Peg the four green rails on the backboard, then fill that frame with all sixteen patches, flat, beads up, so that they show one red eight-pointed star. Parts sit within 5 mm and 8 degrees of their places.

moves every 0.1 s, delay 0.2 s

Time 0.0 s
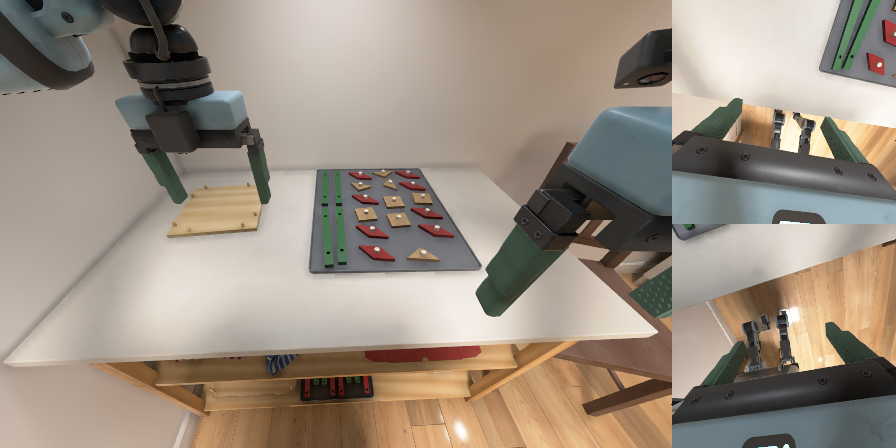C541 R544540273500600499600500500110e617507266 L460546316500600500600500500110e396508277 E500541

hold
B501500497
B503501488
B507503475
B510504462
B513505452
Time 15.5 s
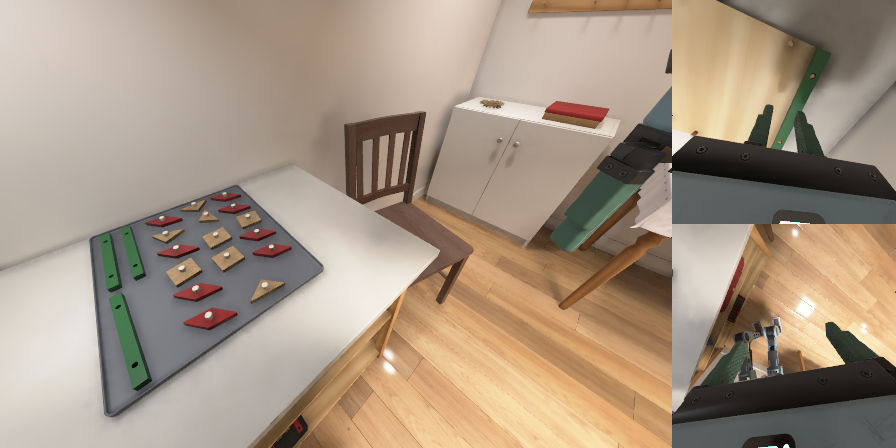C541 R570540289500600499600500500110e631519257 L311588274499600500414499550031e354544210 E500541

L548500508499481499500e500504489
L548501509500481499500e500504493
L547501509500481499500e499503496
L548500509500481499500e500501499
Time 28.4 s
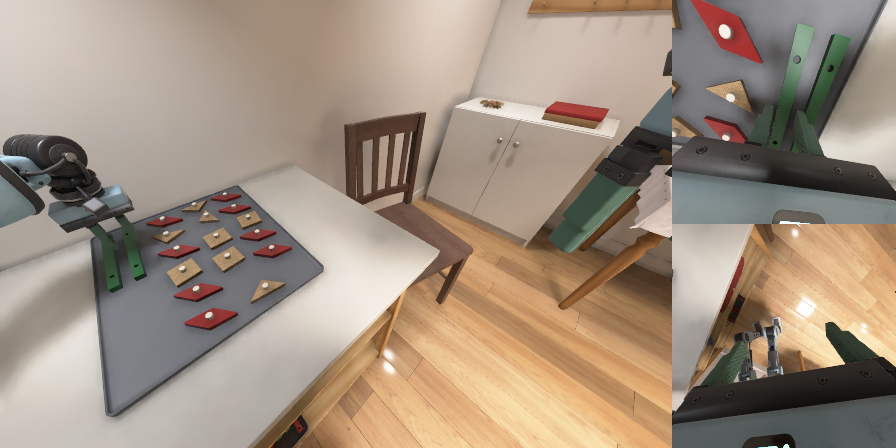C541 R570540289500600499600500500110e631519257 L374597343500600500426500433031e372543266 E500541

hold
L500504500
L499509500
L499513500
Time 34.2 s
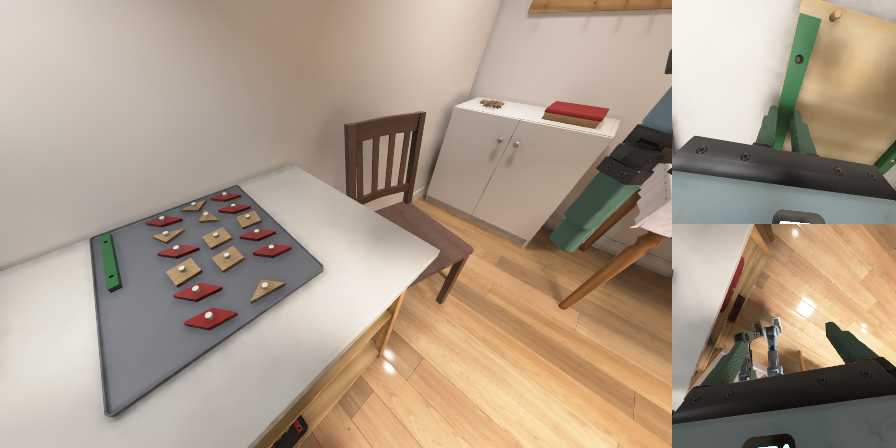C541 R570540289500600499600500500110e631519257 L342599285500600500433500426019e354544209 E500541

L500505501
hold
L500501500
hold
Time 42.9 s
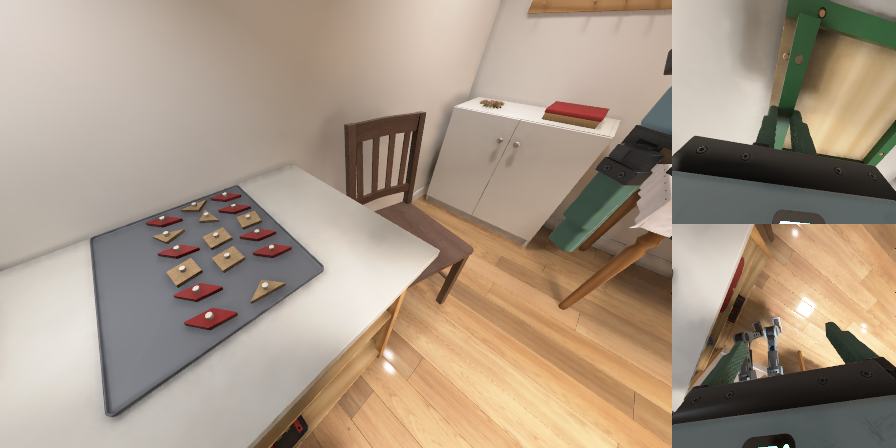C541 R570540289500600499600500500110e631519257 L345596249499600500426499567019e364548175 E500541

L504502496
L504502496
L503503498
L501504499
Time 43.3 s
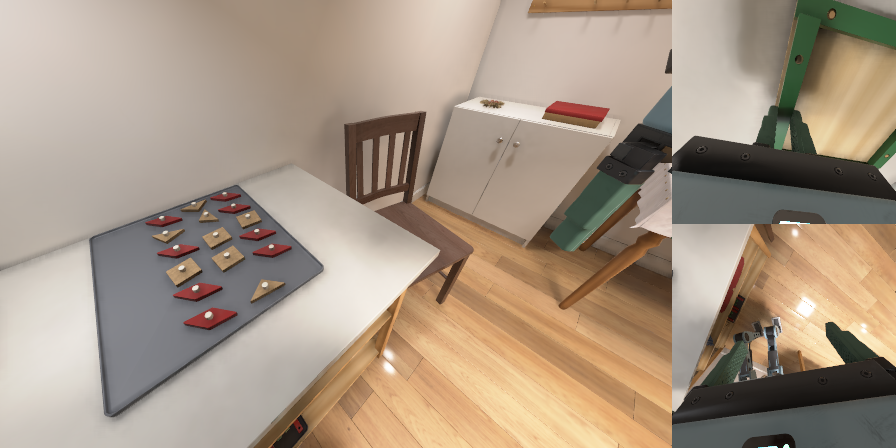C541 R570540289500600499600500500110e631519257 L347597248499600500426499567019e365549173 E501541

L499503500
L498502500
L499503500
L500506500
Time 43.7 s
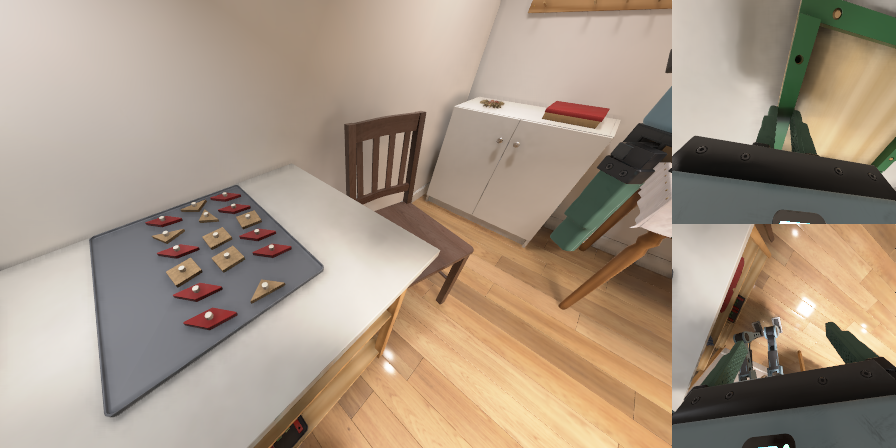C541 R570540289500600499600500500110e630519257 L347598248499600500426500567019e365548173 E500541

L500507500
L500506500
L500504500
L500504500
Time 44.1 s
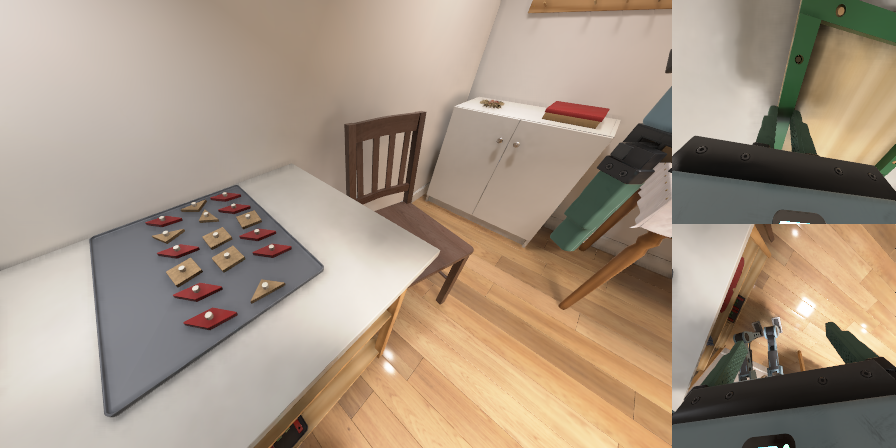C541 R570540289500600499600500500110e631519257 L347600248500600500426500567019e365548173 E501541

hold
hold
hold
L500500500
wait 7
L500500500500500500512
hold
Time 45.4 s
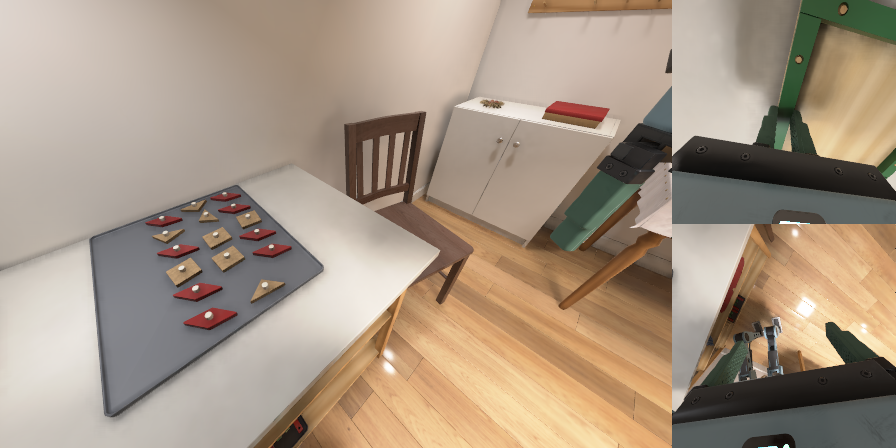C541 R570540289500600499600500500110e631519257 L347601248499600500426499567019e365548173 E500541

hold
hold
L500499500
L500497500
L502492501
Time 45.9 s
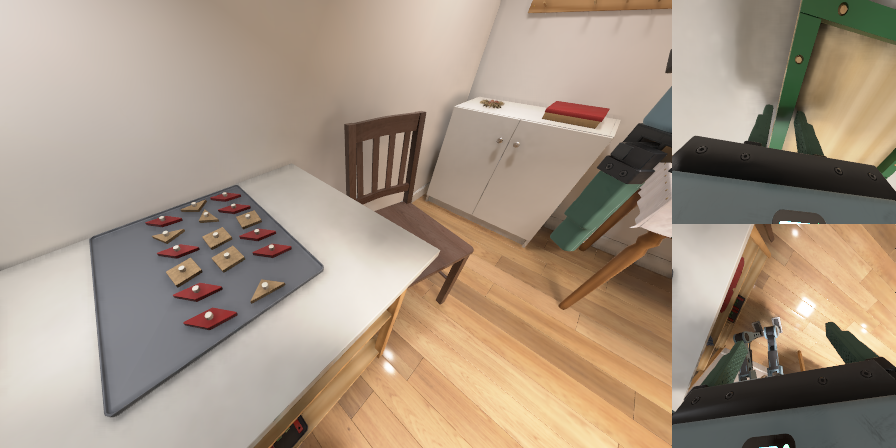C541 R570540289500600499600500500110e631519257 L347601248499600500426499567031e365548173 E500541

L507481506
L514473513500500500496
L524474523e489499522
L531480531
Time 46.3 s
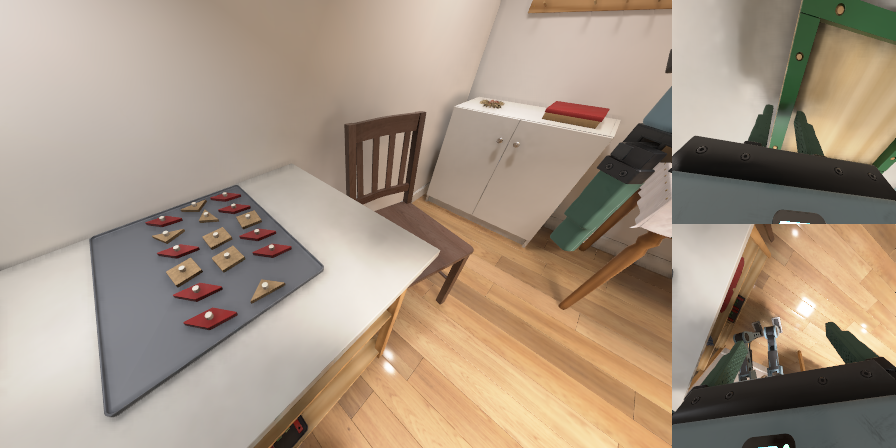C541 R570540289500600499600500500110e631519257 L350593250499600500426499567027e364547175 E501541

L536490537
L538497537
L538499537e488497542
L538500538
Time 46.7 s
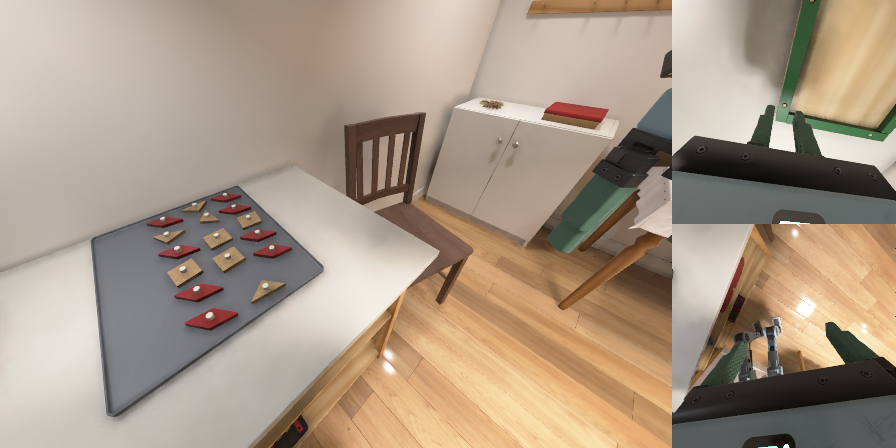C541 R570541289500600499600500500110e631519257 L364589265499600500426499567027e358546189 E500541

L538500539
L538500539
L538500538
L538500537
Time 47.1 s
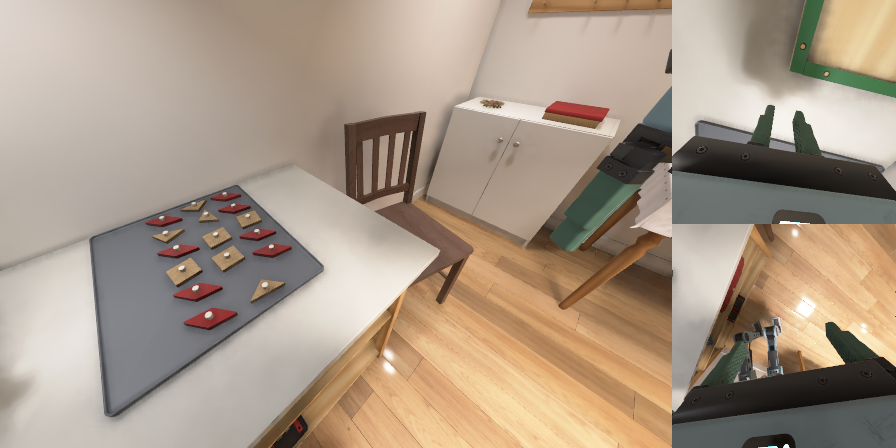C541 R570540289500600499600500500110e631519257 L381588282499600500426499567027e354543210 E501541

L538500537
L538500538
L538500538
L538500538e517494551
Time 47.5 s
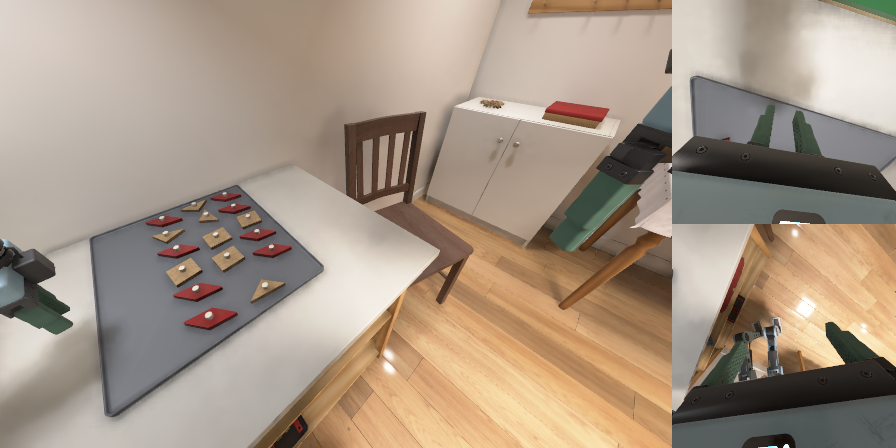C541 R570540289500600499600500500110e631519257 L395588296499600500426499567027e356541233 E500541

L538500538
L538499537
L538500537
L537502537
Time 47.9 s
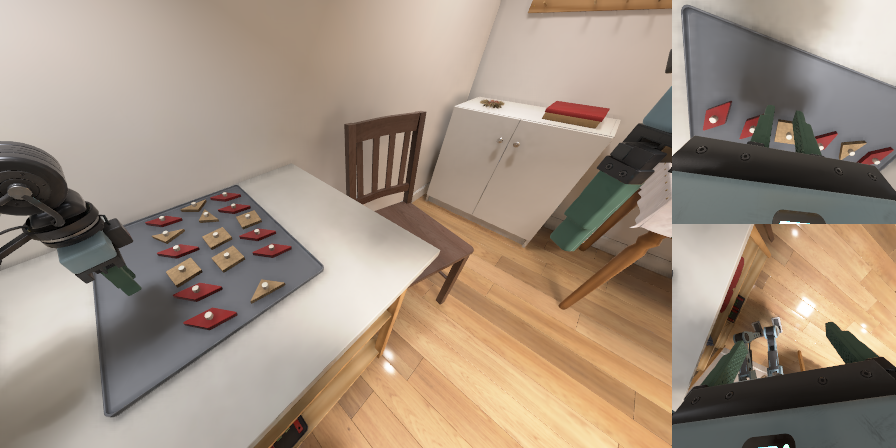C541 R570540289500600499600500500110e631519257 L413588315499600500426499567027e365539255 E500541

L535506536
L532511532
L527515527e525502525
L521516521
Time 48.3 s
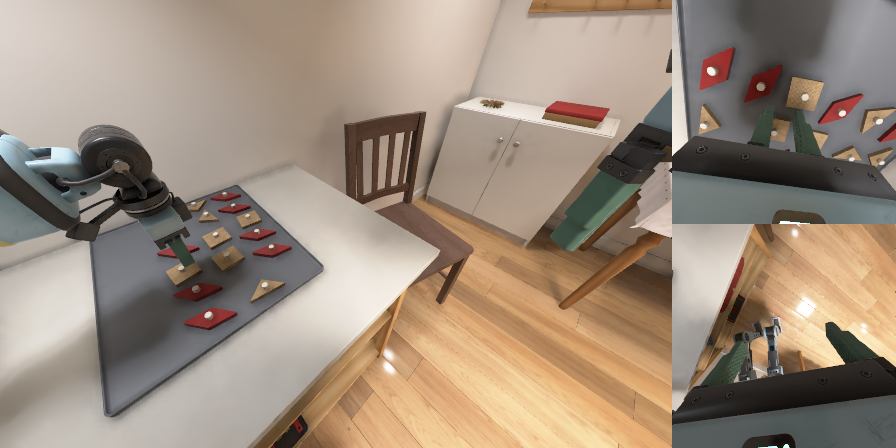C541 R570540289500600499600500500110e631519257 L426590328499600500426499567027e378540272 E500541

L515513514
L508510508
L504505505
hold
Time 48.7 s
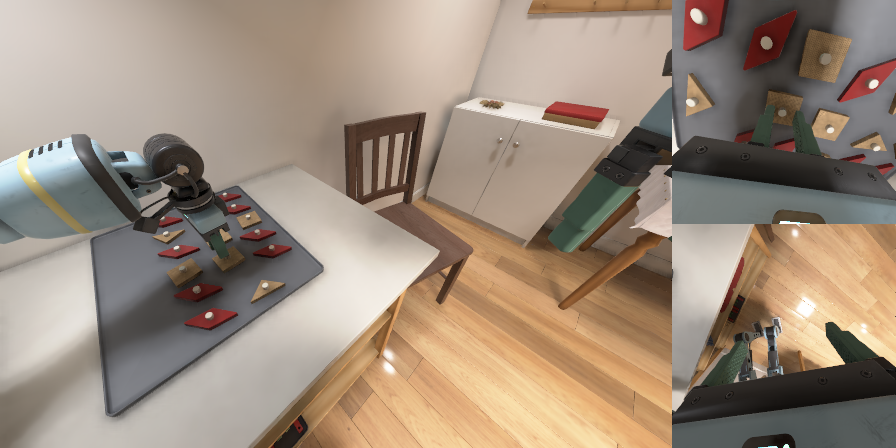C541 R570540289500600499600500500110e631519257 L435597337499600500426499567027e385542278 E500541

hold
hold
hold
L500503500
L500507500
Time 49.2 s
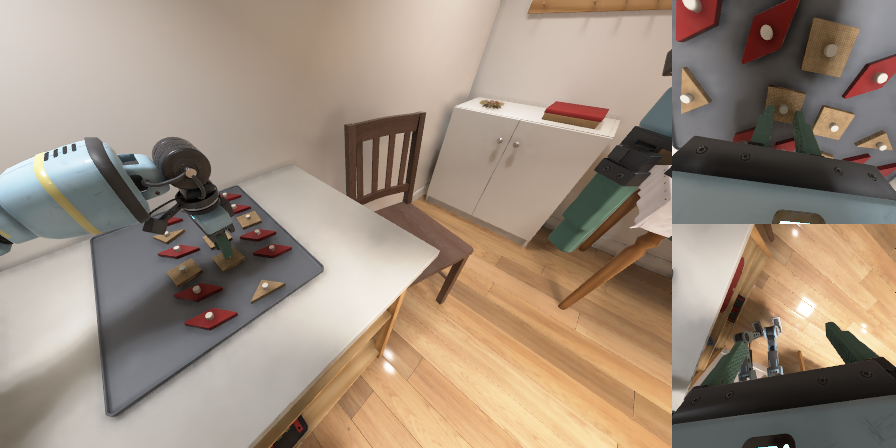C541 R570540289500600499600500500110e631519257 L435597337499600501426499567027e385542279 E500541

L500510499
L500510499
L499507500
L499504501
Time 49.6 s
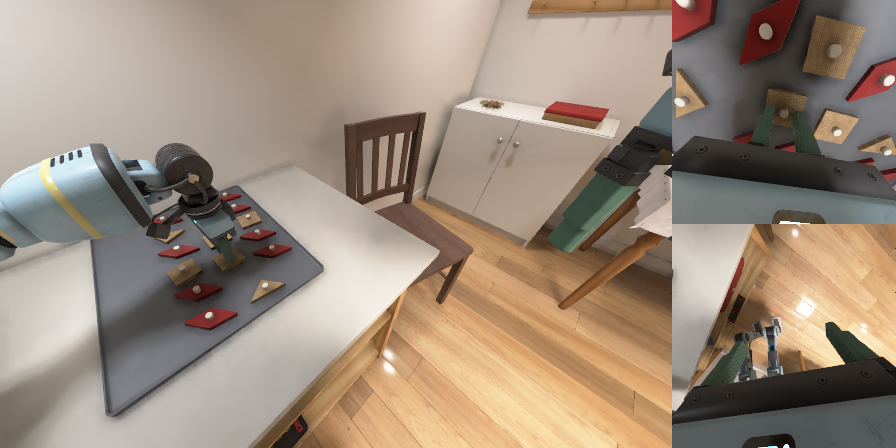C541 R570540289500600499600500500110e631519257 L435601337499600501426499567027e385544279 E500541

hold
hold
L501500500500500500473
hold
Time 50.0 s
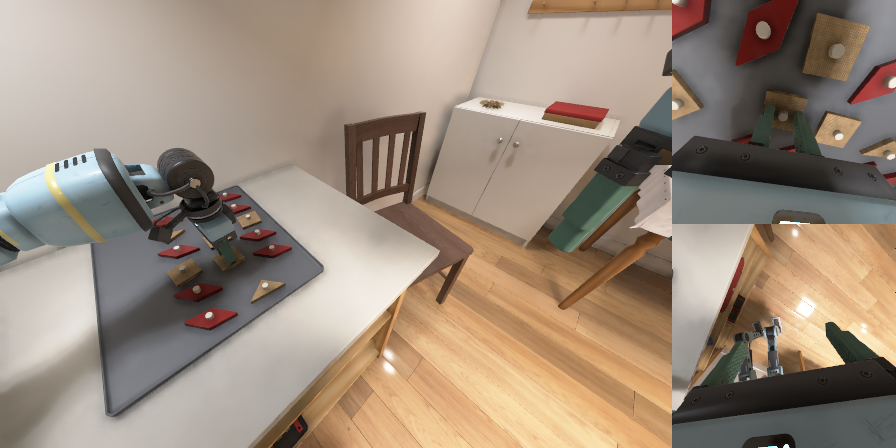C541 R570540289500600499600500500110e631519257 L435602337499600501426499567027e385544279 E500541

hold
hold
hold
hold
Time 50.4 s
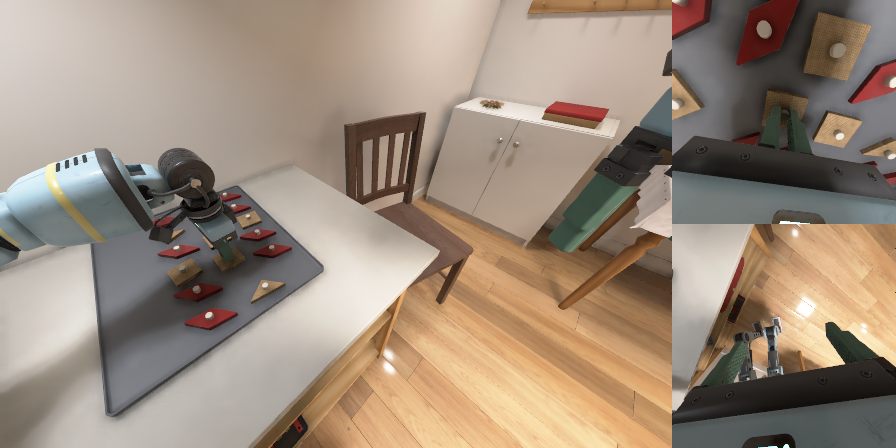C541 R570540289500600499600500500110e631519257 L435602337499600501426499567011e385544279 E500541

L499496499
L498490499
L492480496
L484472491
L471471484
L461476479
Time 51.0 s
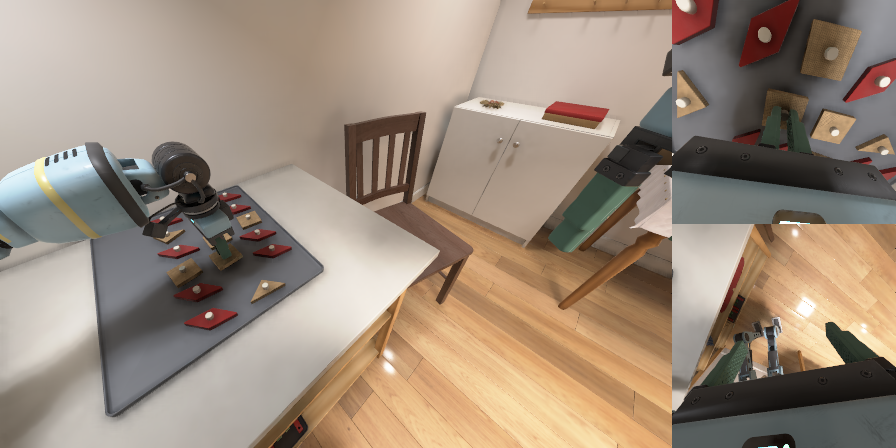C541 R570540289500600499600500500110e631519257 L432594335499600501426499567011e382541276 E500541

L455487475
L453494474
L453499474
L453500474
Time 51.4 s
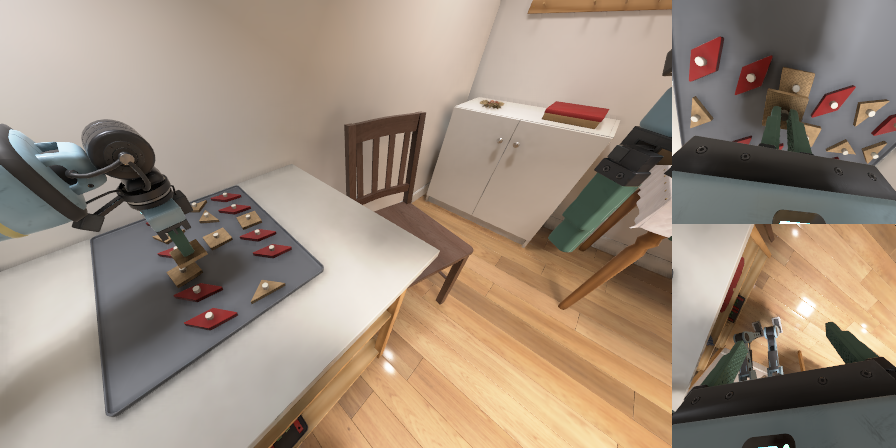C541 R570540289500600499600500500110e631519257 L416587326499600501426499567011e369540262 E500541

L452500474
L452500474
L451500474
L452500473
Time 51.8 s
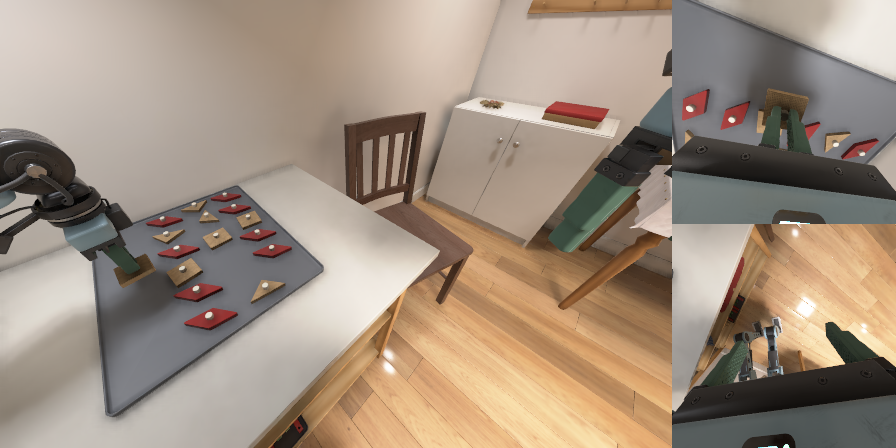C541 R570540289500600499600500500110e631519257 L393587314499600501426499567011e360541244 E500541

L453500474
L452500474
L452500474
L452501474
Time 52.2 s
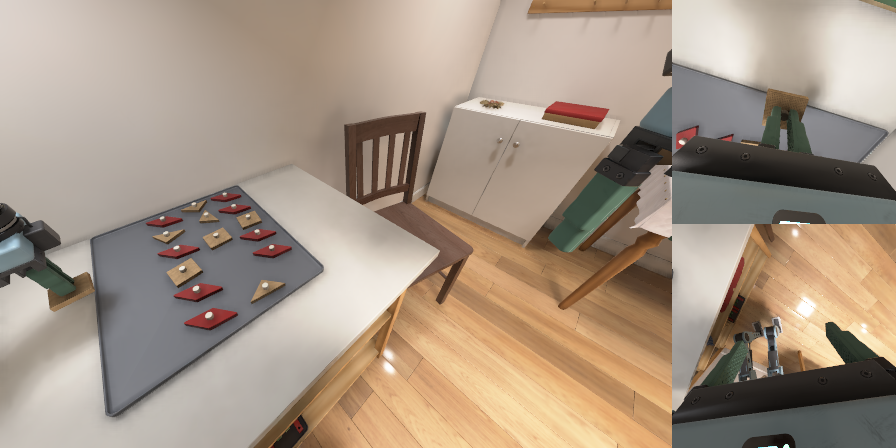C541 R570540289500600499600500500110e631519257 L372587302500600501426499567011e355542227 E500541

L452500474e498503470
L452500474e499505473
L452500474e499504475
Re501500500 L452499474e500503479
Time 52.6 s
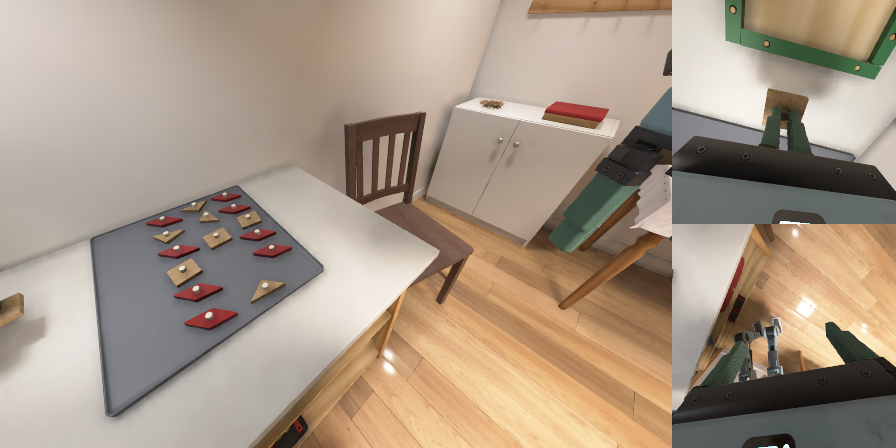C541 R570540289500600499600500500110e631519257 L354586292500600500426499567011e354542214 E500541

L452500474e501502482
L452501474e501502486
L452501474
L453500474
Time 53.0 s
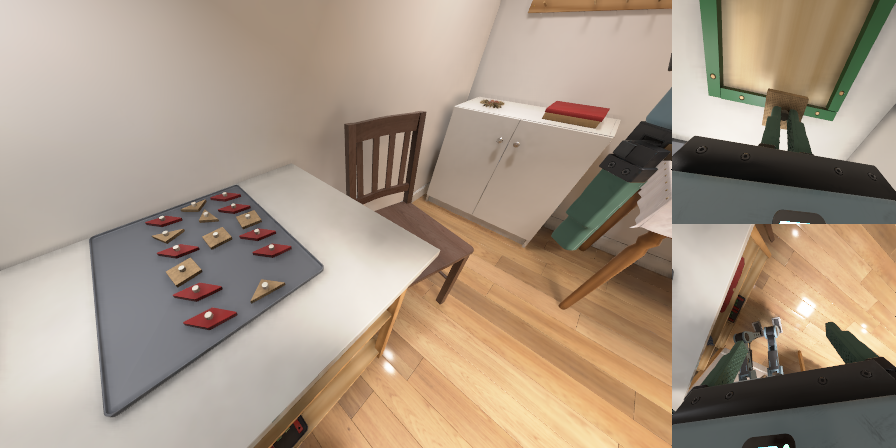C541 R570540289500600499600500500110e631519257 L334587280500600500426500567011e354544206 E500541

L455502475
L458505477
L465510481
L472514485
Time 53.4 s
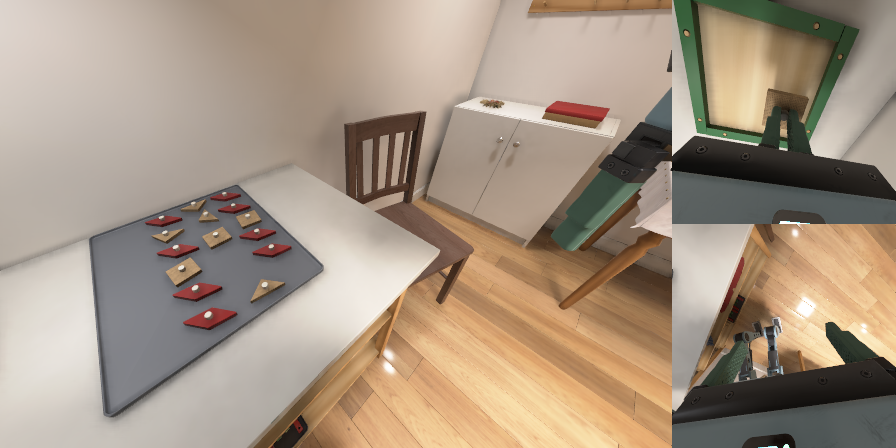C541 R570540289500600499600500500110e631519257 L314587269500600500426500567011e354543204 E500541

L480512490
L487509494
L494505497
L498503499
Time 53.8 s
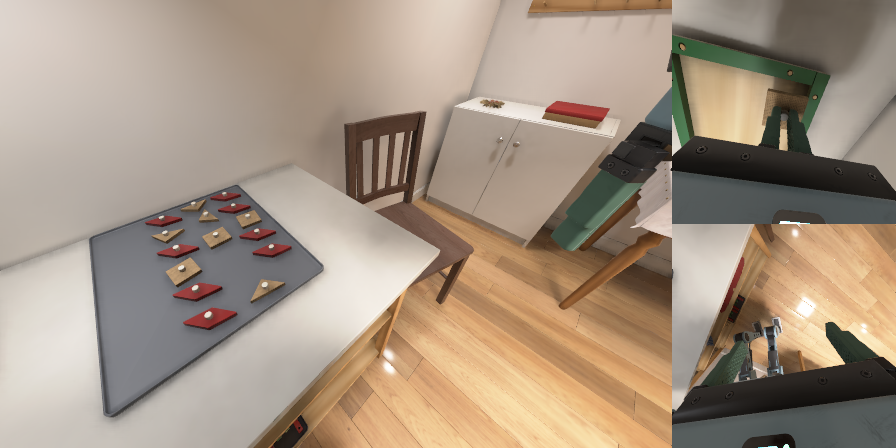C541 R570540289500600499600500500110e631519257 L303593263500600500426500567011e354543205 E501541

hold
hold
hold
L500501501
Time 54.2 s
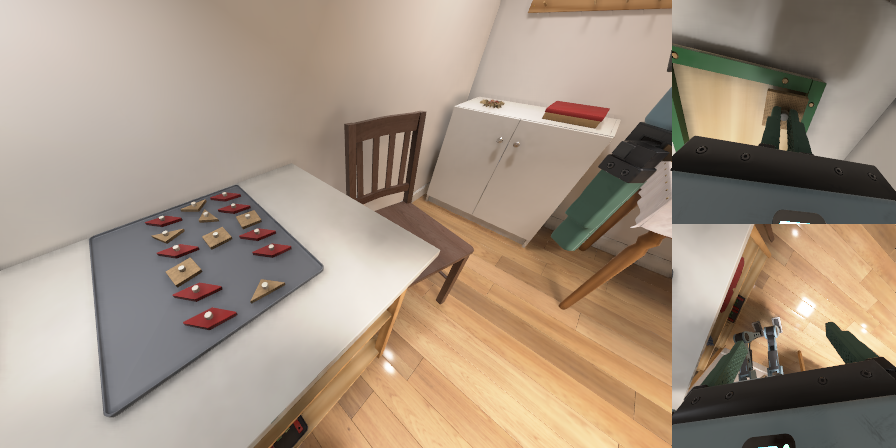C541 R570540289500600499600500500110e630519257 L302593262499600500426500567011e354543206 E500541

L500503501
L500505500
L500506500
L500506500501500500500
L500506500
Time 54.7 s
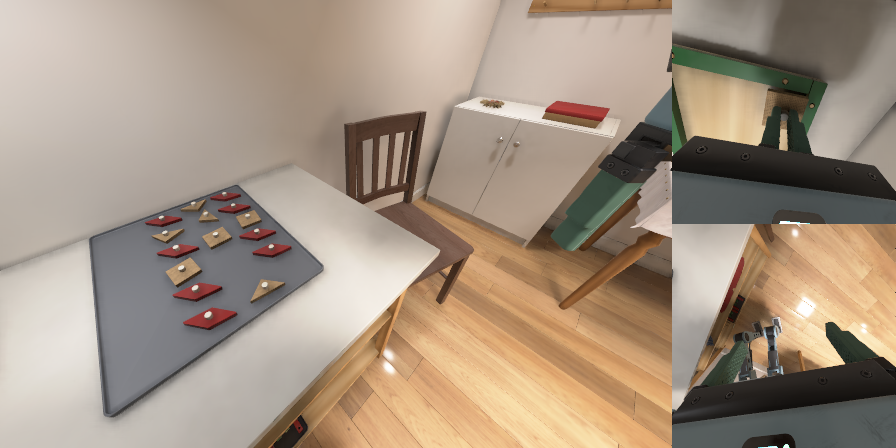C541 R570540289500600499600500500110e630519257 L302596262499600500426499567011e354543206 E500541

L500506500
L500505500
L499505500
L497504500
